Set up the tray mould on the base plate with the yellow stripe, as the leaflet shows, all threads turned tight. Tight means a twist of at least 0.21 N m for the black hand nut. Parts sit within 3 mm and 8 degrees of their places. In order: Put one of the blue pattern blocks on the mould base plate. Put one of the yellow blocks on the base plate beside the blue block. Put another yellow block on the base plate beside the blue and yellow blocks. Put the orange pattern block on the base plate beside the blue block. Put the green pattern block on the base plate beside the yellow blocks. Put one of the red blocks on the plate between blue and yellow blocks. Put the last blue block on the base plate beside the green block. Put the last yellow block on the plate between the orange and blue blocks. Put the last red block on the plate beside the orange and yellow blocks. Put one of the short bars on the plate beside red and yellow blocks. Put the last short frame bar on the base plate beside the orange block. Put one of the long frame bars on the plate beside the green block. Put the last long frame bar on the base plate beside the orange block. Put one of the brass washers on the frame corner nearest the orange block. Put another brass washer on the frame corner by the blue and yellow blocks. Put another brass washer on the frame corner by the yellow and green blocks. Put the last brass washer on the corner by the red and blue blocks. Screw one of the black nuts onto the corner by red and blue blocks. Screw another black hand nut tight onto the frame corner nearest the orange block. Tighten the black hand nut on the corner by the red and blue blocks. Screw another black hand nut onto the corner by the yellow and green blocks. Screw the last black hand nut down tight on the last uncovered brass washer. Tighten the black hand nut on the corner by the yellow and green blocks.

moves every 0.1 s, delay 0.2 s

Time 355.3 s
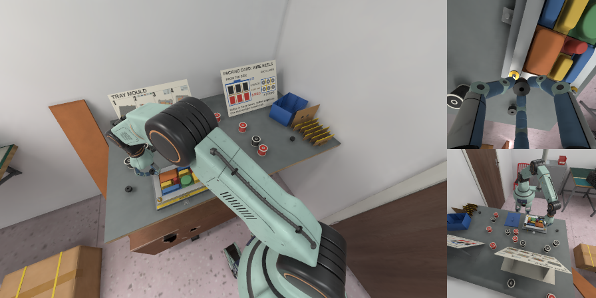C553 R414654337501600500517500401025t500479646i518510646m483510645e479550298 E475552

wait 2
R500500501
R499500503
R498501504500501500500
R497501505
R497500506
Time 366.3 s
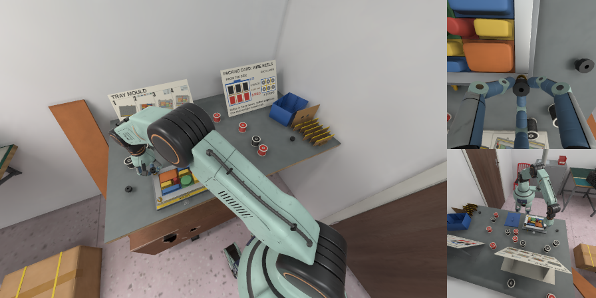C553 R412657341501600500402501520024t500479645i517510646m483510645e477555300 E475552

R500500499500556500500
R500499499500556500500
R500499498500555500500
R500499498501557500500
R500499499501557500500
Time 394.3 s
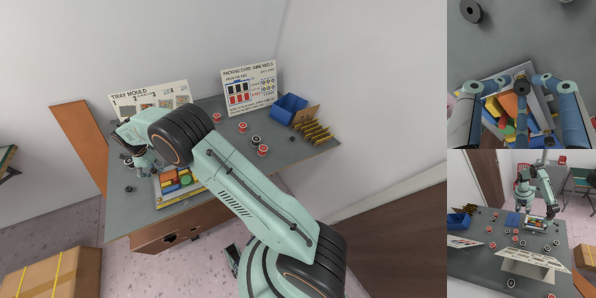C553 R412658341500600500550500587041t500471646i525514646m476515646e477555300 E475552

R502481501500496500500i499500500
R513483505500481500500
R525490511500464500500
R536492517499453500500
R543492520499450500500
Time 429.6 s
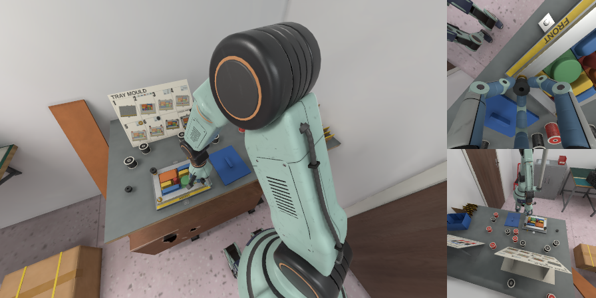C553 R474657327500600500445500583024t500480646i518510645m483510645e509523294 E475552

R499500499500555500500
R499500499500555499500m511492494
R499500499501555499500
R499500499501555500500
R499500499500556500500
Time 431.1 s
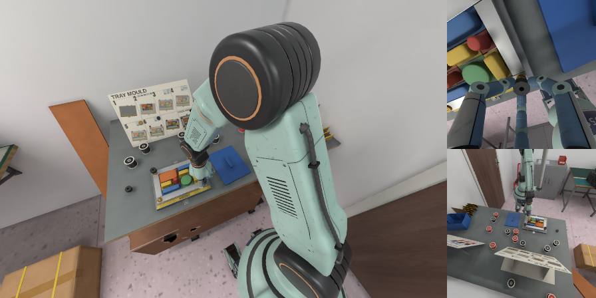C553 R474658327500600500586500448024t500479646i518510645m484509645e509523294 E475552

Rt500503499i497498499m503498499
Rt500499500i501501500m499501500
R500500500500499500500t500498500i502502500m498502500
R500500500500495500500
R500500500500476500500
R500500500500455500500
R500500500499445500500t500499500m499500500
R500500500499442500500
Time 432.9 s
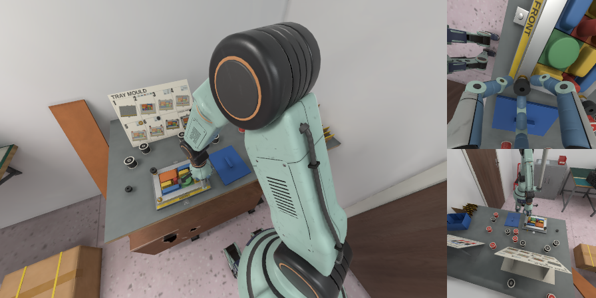C553 R474657327501600500466500594035t500475646i523513647m478513646e509523294 E475552

R500500500500442500500
R500500500500442500500
R500500500499442500500
R500500500499443500500
R500500500500441500500
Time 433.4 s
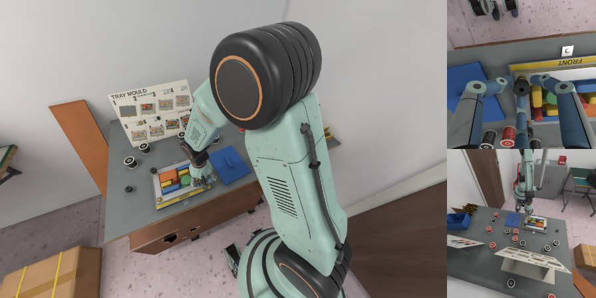C553 R474657327500600500401500514035t500475646i523513647m478513647e510523294 E475552

R500500500500442500500
R500500500500442500500
R500500500500442500500
R500500500499442500500
R500500500499443500500
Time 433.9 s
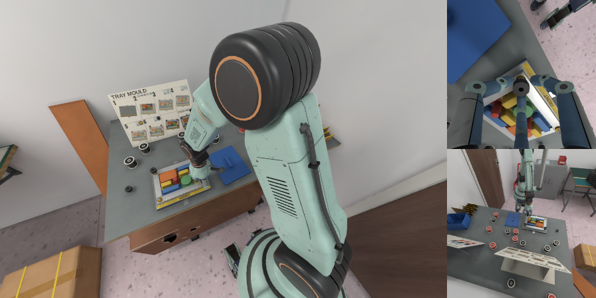C553 R474657327500600500443500418035t500475646i523513647m478513647e509523294 E475552

R500500500500442501500
R500500500500444501500
R500500500500457500500
R500500500500471500500
R500500500500486500500
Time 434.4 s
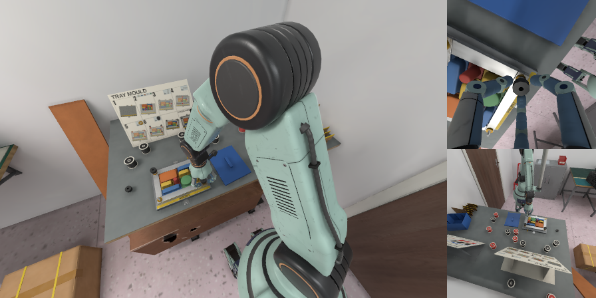C553 R474657327500600500544500410035t500475646i523513647m478513647e509523294 E475552

hold
hold
Rt500505501i495497500m505497500
R500501500t500502500i498499499m502499499
Rt500505498i493496497m507496497
R500500500500505500500t500505500i496498500m504498500
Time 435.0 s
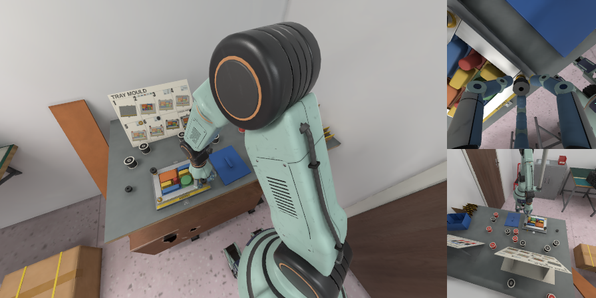C553 R474657327500600500560500420033t500476646i522512647m479512647e509523294 E475552

R500500500500524500500t500499501i501501501m500500501
R500500500500544500500t500502499i496498499m503498499
R500501500500555500500t500507496i489495495m509494495
R500500500500556500500t500512494i486492492m513492492
R500500500500555500500i488494493m512491493
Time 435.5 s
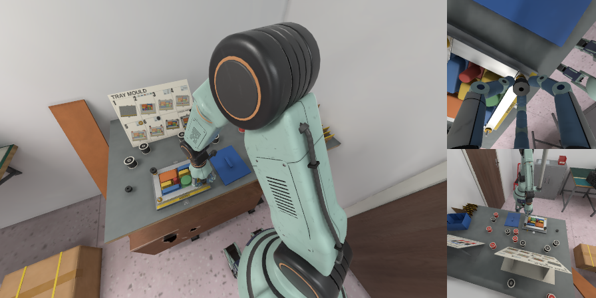C553 R474658327500600500529500404027t500478647i519511646m482511647e509523294 E475552

R500500500500555500500i489494494
R500499500500555499500t500510496m511491494
R500499500500556499500
R501499500500555500500
R501499500500556500500
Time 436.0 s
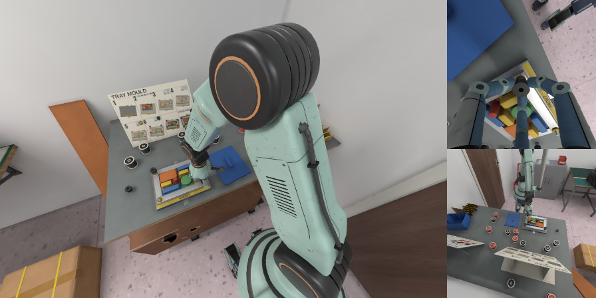C553 R474658327500600500431500428024t500479646i517509645m484511645e509523294 E475552

R501499500500555499500m511490493
R500499500500555499500
R501499499500556500500
R501499499500555500500
R501500499500555500500
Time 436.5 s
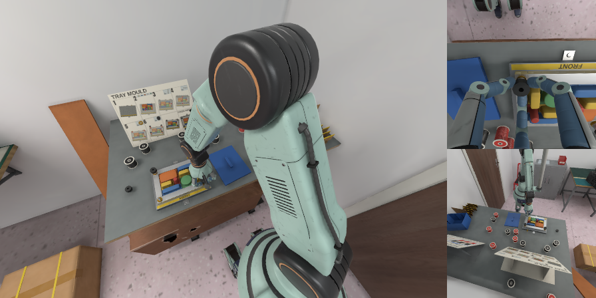C553 R474658328500600500403500524024t500479646i517510645m484511645e509523294 E475552

R501499499500556499500i490494495m511489493
R501499499500555499500
R500500499500556500500
R500499499500556500500
R500499499500555500500
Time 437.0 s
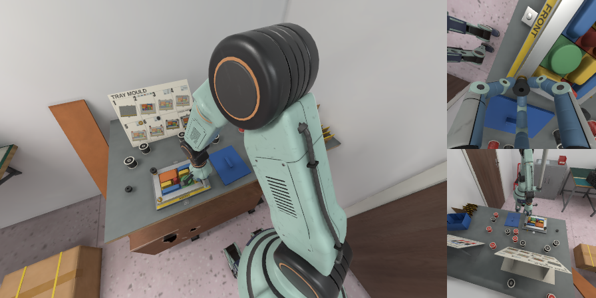C553 R474658327500600500462500593024t500480646i517510645m483511645e509523294 E475552

R500500499500554499500
R500499499500556499500
R500499499501556500500m510488493
R500500499501555500500
R500499499500555500500
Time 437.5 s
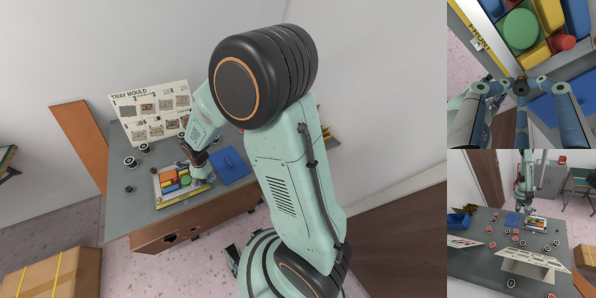C553 R474658327500600499570500571024t500480646i517510645m483511645e509523294 E475552

R500499499500554500500
R500500499500555499500
R500499499500552499500
R499499500500533500500
R499500500500512500500
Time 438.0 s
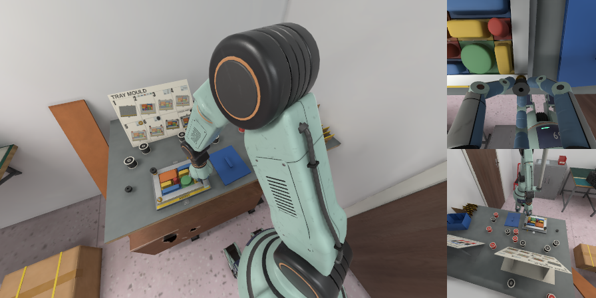C553 R474658327500600500597500476024t500479646i517509645m483510645e509523294 E475552

hold
Rt500511495i490495496m510488493
R500499500t500508496i493496497m508492495
Rt500503499i497499499m503497499
Rt500499500i501500500m499500500
R500499500500499500500t500497500i503501500m498501500
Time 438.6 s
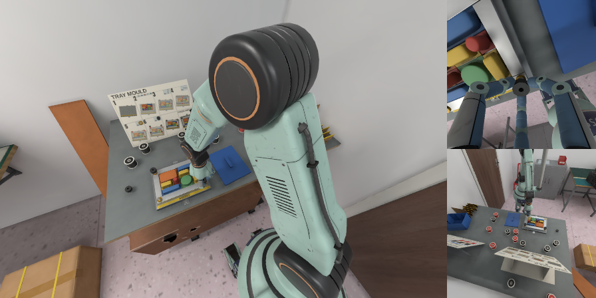C553 R474658327500600500586500448025t500479646i517510645m483510646e509523294 E475552

R500500500500496500500
R499499499500477500500
R499499499500457500500
R500499500500447500500i501501500m498501500
R500499500500446500500
R500499500500446501500t500499500
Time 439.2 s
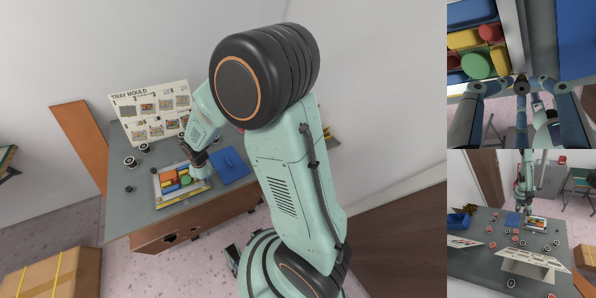C553 R474658327500600500595500470030t500476646i520511646m481511646e509523294 E475552

R500500500500446501500t500499501i501501501m499501501
R500500500500446500500
R500501500500448500500m499500501
R500501500499461500500m499500500
R500501500499473500500t500499500
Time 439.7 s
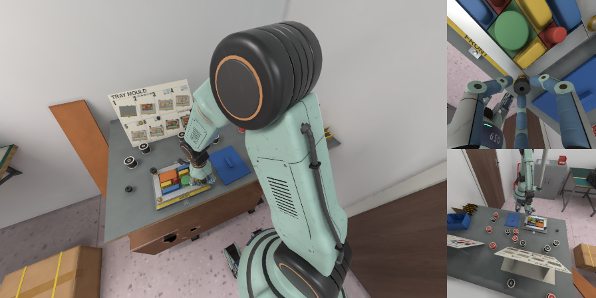C553 R474657327500600501567500574034t500475647i522512646m479513646e510522294 E475552

R500500500500486500500
hold
hold
hold
R500500501t500512500i491495500m510494500
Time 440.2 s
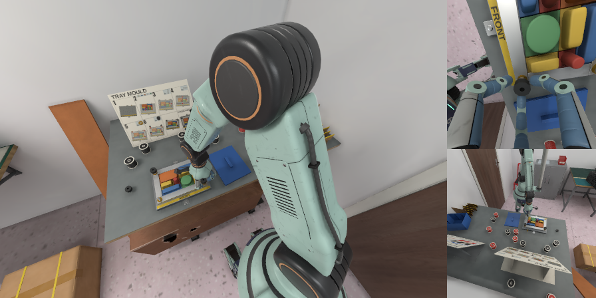C553 R474658327500600500529500596035t500474647i522513647m478513646e509523294 E475552

R501500501500501499500t500504499i496498499m504498499
Rt500504500i497498500m503498500
R500501500500505500500t500505498i495498498m504498498
R500501500500525500500t500510496i489494495m510494495
R500500500500545500500t500513494i484492492m516491492
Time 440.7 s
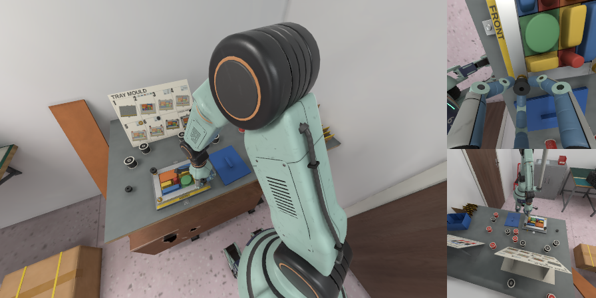C553 R474658328501600500531500595027t500479647i519510647m481511647e509523294 E475552

R500500500501554500500t500513494i483492491m515490492
R500500501501557500500i483492492
R500500501500556500500m514491493
R501500500500557500500i484493492
R501500500501557499500
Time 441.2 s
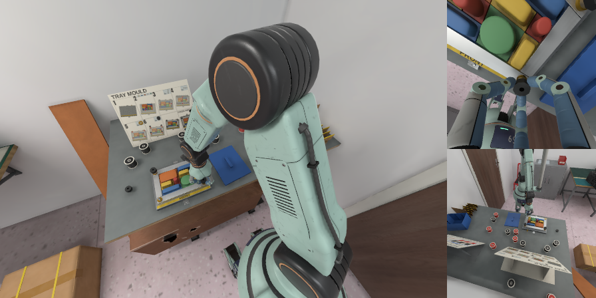C553 R474658328500600500593500537024t500481646i518509646m483510646e509523294 E475552

R501500500501553499500
R501500500500534500500
hold
hold
hold
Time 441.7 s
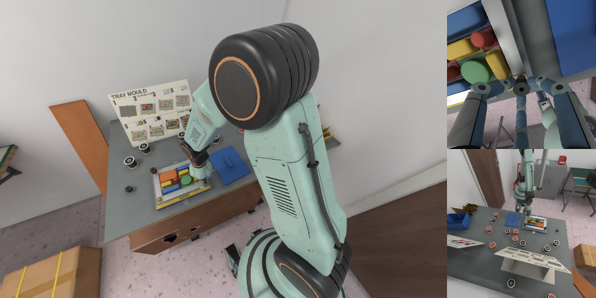C553 R474658328500600500590500456024t500481646i518509646m482510646e509523294 E475552

Rt500506498i492497497m508496497
Rt500499500i499500500m501500500
Rt500498500i502501500m498501500
Rt500496500i503502500m497502500
R500500500t500491500i508505500m492505500
Rt500491500i507505500
Rt500495500m496503500
hold
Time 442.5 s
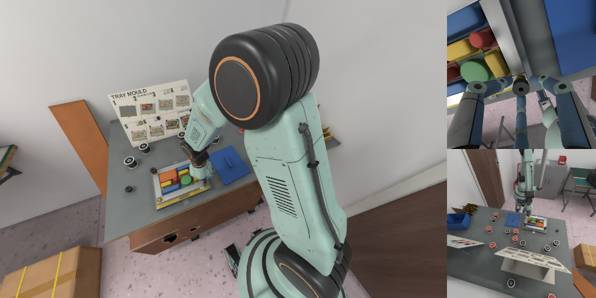C553 R474658328500600500590500456038t500472647i523512647m477513647e509523294 E475552

hold
hold
R500499500
R500497500
R500497500
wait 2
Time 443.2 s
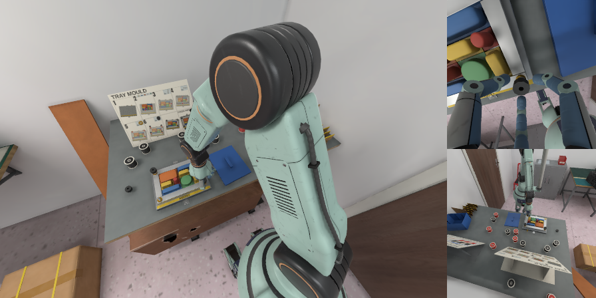C553 R474657328500600500590500456045t500469647i527515647m474515647e510523294 E475552

R498489503500498500500t500501500
R495478506500493500500t500505498i495497498m505497498
R486471511500479500500t500502500i498499500m502499500
R476469516500464500500t500504499i495498499m505497499
R466474518500455500500t500499501i501501501m499500501
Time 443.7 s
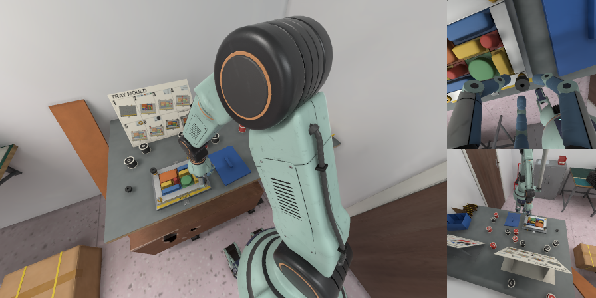C553 R473652329500600500592500460042t500471646i526514646m475514646e512521292 E475552

R458481517499451500500i501501501
R453489514499449500500
R450495511500449500500m499501500
R448500507500449501500
R446503504500449501500
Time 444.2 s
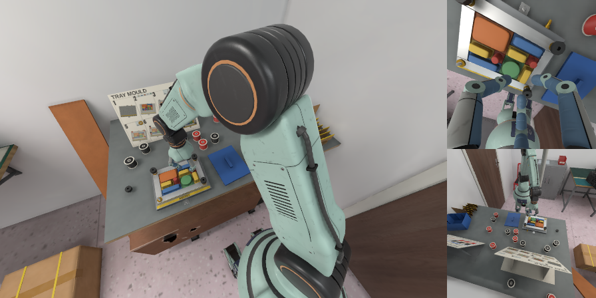C553 R457640337501600500595500532039t500472647i524514647m477513647e506524293 E475552

R446507500500450501500
R445510497500448501500
R446513493500449501500
R447514491500450501500
R448516488499449500500
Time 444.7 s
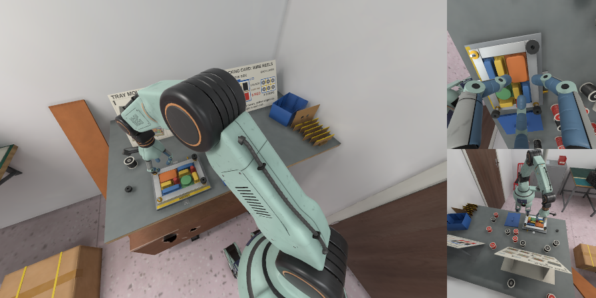C553 R428641339501600500527500596040t500472647i524514647m476514646e488538296 E475552

R450518485499448500500
R453519481500448501500
R458518479500450501500
R465518477500452501500
R472518479500457501500
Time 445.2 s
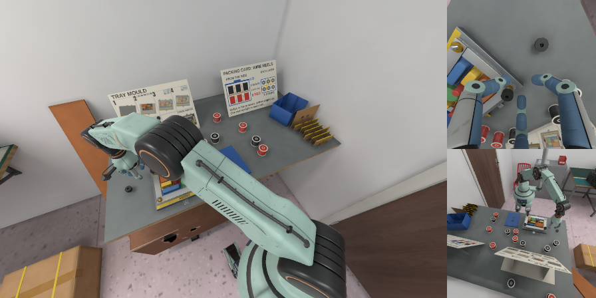C553 R397650332501600500429501570040t500472647i524514647m476514646e471561295 E475552

R483514484500468501500
R491511488499478501500
R496505494500489501500
R499502498500497500500
hold
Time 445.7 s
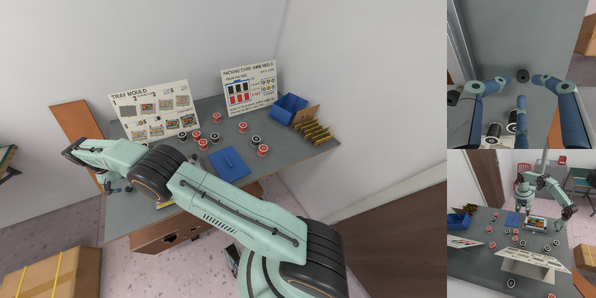C553 R384659322500600500400500508040t500472647i524514647m476514646e462575290 E475552

hold
hold
R500505500
R500510500
R500514501
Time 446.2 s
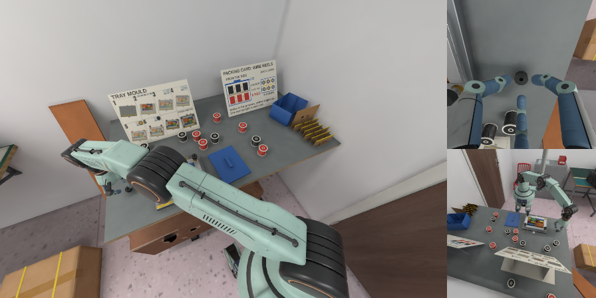C553 R384659322500600500400500506040t500472647i524514647m476514646e462575289 E475552

R500515501
R500514500
R500510500
R500505500
hold
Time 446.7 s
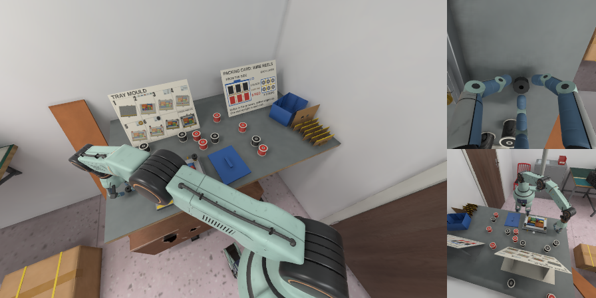C553 R384667322501600500400501506040t500472647i524514647m476514646e461579290 E475552

R500500500
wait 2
Rt500512500i490494500m510494500
Rt500504499i496497499m504498499
Rt500504500i496498500m503498500
Rt500502499i499499499m501499499
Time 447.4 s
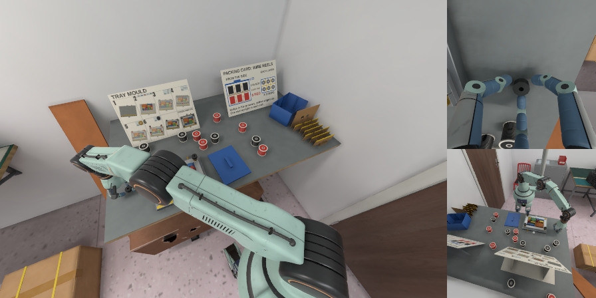C553 R384668322500600500400500506035t500475647i523513647m478513647e461580290 E475552

Rt500506498i494497498m506496498
Rt500509497i490494496m510494496
Rt500509497i489494495m511493495
hold
Ri490494495m511493495
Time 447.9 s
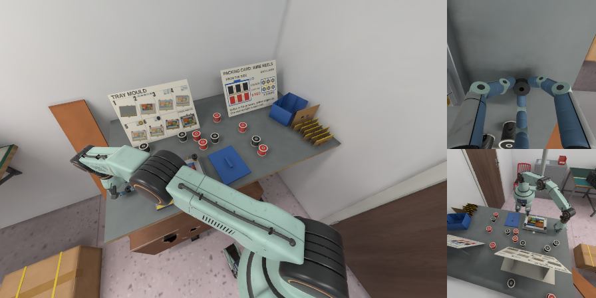C553 R384668322500600500400500506025t500480646i518510646m482511646e461580290 E475552

Rt500509496
Ri489494495
Rm512493495
Rm512493494
R502499500500496501500i489493495
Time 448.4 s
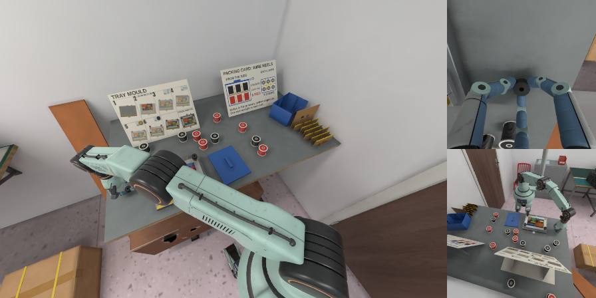C553 R384668322500600500400500506024t500480646i517510646m482511646e461580290 E475552

R504498499500488501500
R510495497500479500500
R516492494500469499500
R524487492500461500500
R530485490500456500500
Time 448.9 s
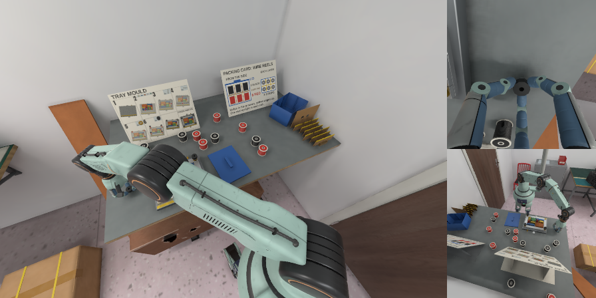C553 R387666321500600500402500482024t500480646i517510646m482511646e462575290 E475552

R535483489500453499500
R537483488500451499500
R537483488499452499500
R538483488499452499500
R536486489500452499500
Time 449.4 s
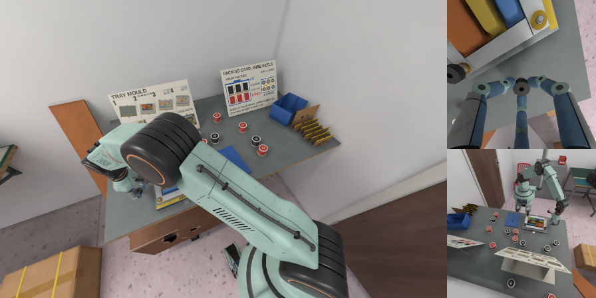C553 R404658315499600501450500414024t500480646i517510646m482511646e472551288 E475552

R535488489500451499500
R530492490500455499500
R524495492500458499500
R516500495499467499500
R510504497499476499500
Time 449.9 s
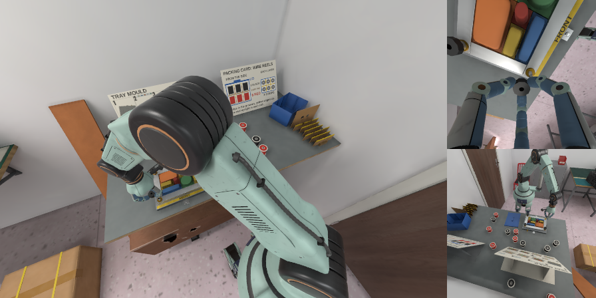C553 R423652309499600501534501406024t500480646i517510646m482511646e485534285 E475552

R504504498500487500500
R501502499500495500500
hold
Ri488494494m511492494
hold
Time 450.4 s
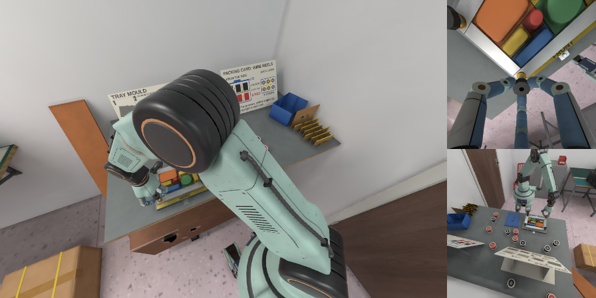C553 R426653307500600500562500421024t500480646i517510646m482511646e487532285 E475552

hold
hold
hold
R500501500
R499503499
R499504499501500499500
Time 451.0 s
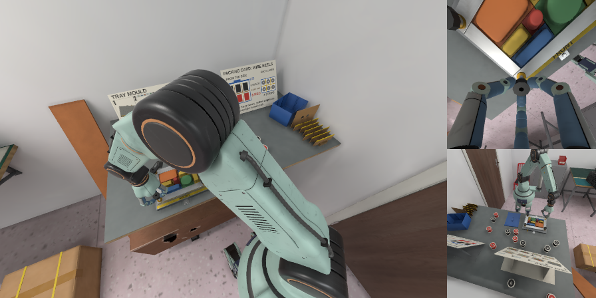C553 R426653307500600500562500421024t500480646i517510646m482510646e487532285 E475552

R499504499
R500503500
R500502500
R500503500
R500504500
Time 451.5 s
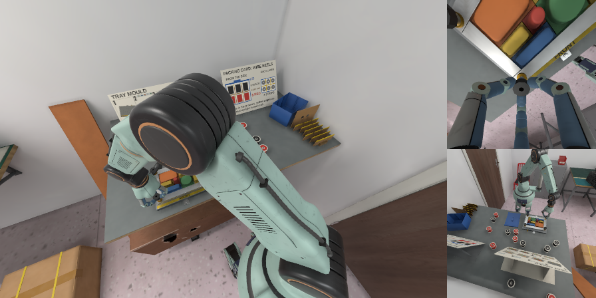C553 R426655307500600501562500421024t500480646i517510646m482510646e486533285 E475552

R500504500
R500503500
R500502500
hold
hold
